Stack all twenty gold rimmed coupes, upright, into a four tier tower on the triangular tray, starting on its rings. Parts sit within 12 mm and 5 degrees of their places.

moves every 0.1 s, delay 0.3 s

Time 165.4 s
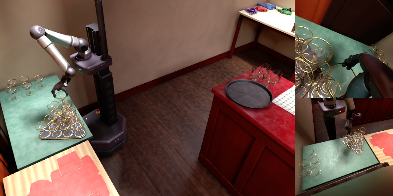C542 R328815607500600501400500491081t515499625i524594626m506595625r490542556l478542551e307694637

hold
hold
R500500502
R499500503
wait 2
R500499502
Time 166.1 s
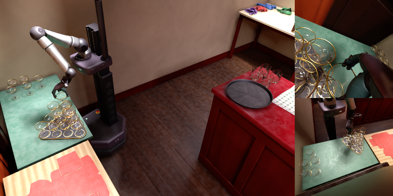C542 R328815607500600500400500491081t515499625i524594625m506595625r490542556l478542551e307694637

hold
hold
R500504498
R501509495500500501500
R501512494
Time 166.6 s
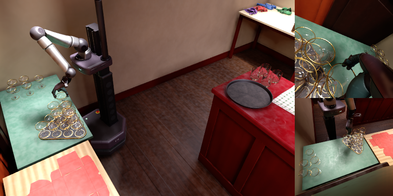C542 R328815607500600500400500491081t515499625i524594626m506595625r490542556l478542551e307694637

R501511494
R500510496
R500508499
R500505501
